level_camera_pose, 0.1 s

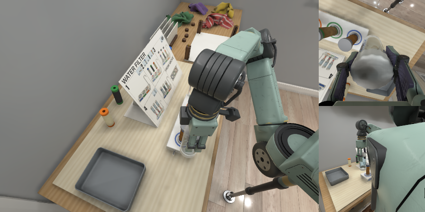R 89 422 193, 0 100 1, -3 1 -100, 57. Base. Camera 685, -2 81 59, 100 2 0
R522606298500600501497501400057 B500500500

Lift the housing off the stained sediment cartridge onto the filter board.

R521619293500600500490500400048
